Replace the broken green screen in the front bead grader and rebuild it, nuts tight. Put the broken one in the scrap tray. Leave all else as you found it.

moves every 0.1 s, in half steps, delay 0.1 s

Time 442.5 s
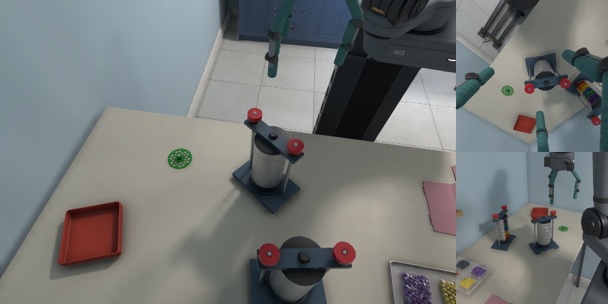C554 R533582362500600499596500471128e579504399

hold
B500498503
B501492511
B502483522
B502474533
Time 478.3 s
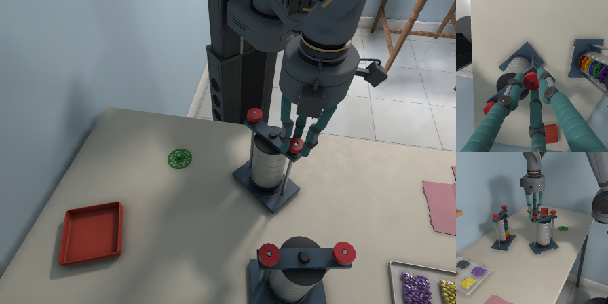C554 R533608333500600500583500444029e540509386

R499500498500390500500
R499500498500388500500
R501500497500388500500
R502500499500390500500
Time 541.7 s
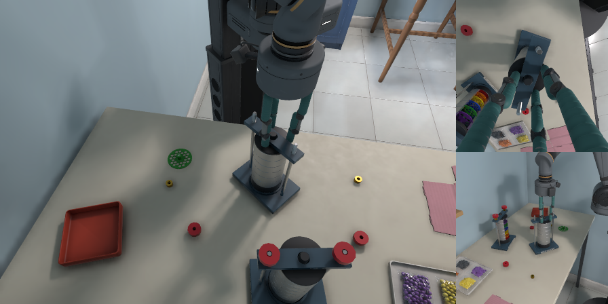C554 R525614345500600500481500598044e525506393

hold
R500494500
R500484500
R500472500
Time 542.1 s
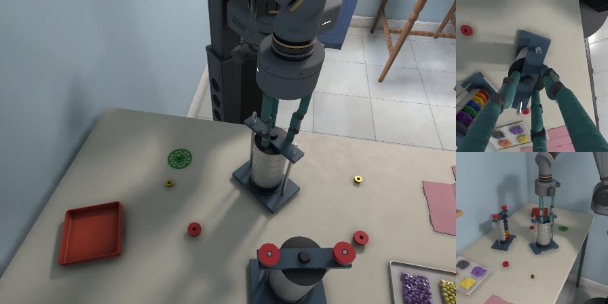C554 R525613345500600500481500598043e525506394

R499466503
R500462500
R500464500
R500472500
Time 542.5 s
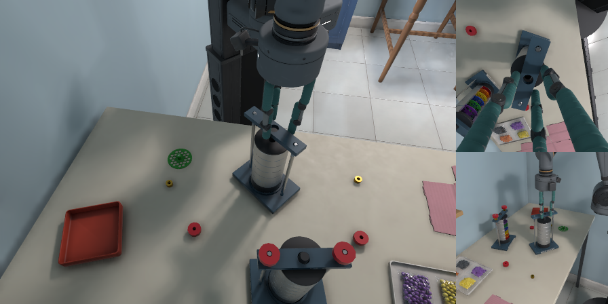C554 R525605345500600500481500598043e525505398

R500482500
R500492500
hold
hold
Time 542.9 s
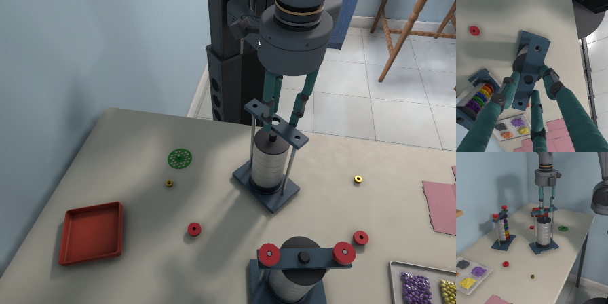C554 R525602345500600500481500598043e525505399

R502488499
R508478499
R520476496
R534484493
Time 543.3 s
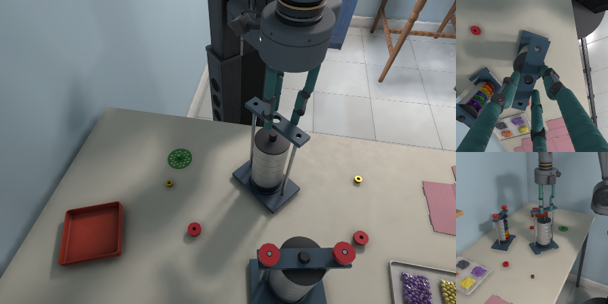C554 R526599345500600500481500598043e526504400

R551502488
R567520484
R579540482
R585554482
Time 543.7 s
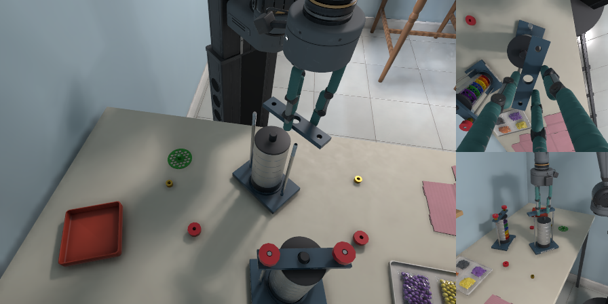C554 R540603342500600501481499598043e533505395

R587566481
R584572480497500499500
R579582482
R571588485
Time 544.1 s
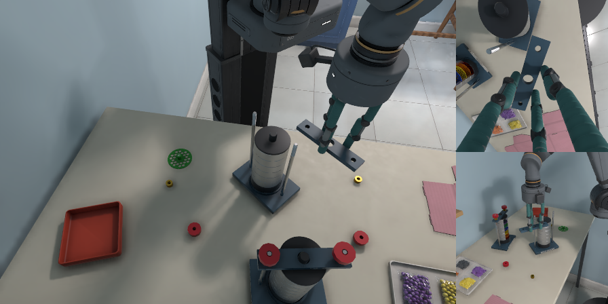C554 R559619338499600501481499598043e545510383

R560596487
R548600490
R534602493
R521600494
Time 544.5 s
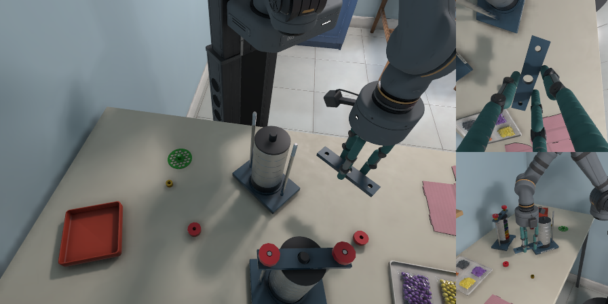C554 R569638336499600501481499598043e556520369

R511586496
R504570499
R500552500
R500536500
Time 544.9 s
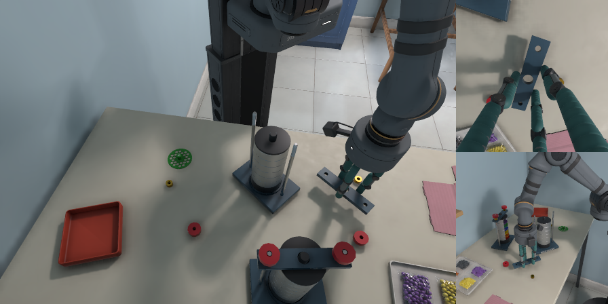C554 R571657335500600500481500598043e561530360

R500524500
R498518501
hold
R498504501500500500515
